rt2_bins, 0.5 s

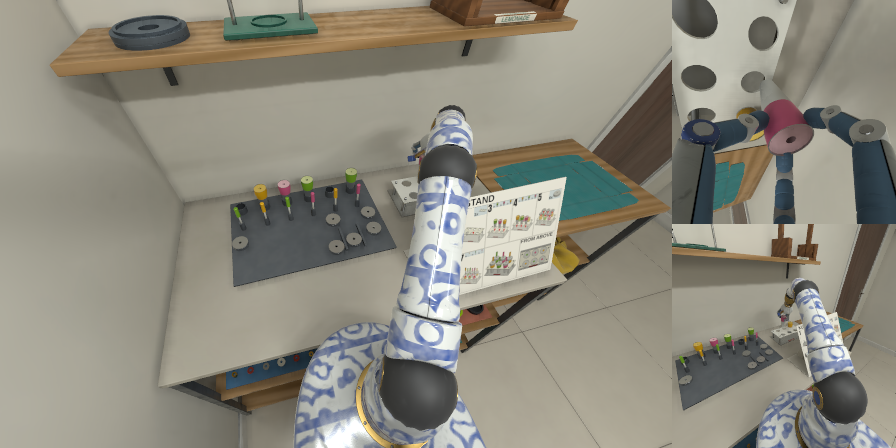R 711 -366 172, 47 -20 -86, 85 -18 50, 39, tips 0 -24 145, 25 15 146, -25 15 146. Base. Head -14 50. Camera 15 133 764, 62 -15 -77, -23 -97 0

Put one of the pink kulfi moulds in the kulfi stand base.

0 127 120 127 128 128 126 212 128 128 128 127 128 127 128 128 128 128 128 128 128 128
